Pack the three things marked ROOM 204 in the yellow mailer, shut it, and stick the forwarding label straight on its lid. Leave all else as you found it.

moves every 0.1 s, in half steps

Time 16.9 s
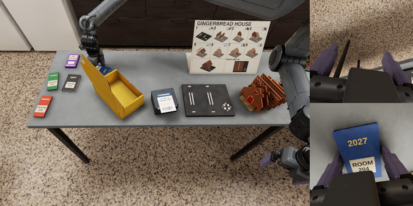C557 R420702447500600500467500405077e478589469 L605652288500600500414500551094e620607376

hold
R500500500500500500494
R500500500
R500500500500500500494
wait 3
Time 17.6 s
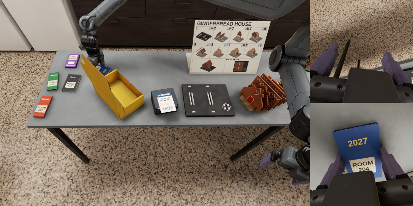C557 R420702446500600500467500405073e478589469 L605652288500600500414500551094e620607376

R500474500
R502444501e519486526
R507418503500504500500e529480534
R520404500500510500500e534478537
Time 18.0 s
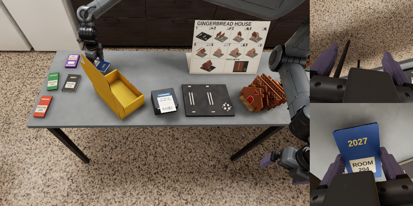C557 R421688447499600500465500406073e482586474 L605652288500600500414500551094e620607376

R537404490501516498500e543482532
R554420476501522498500e550494522
R565452450501524498500e540498513
R572480429499522497500e527502503
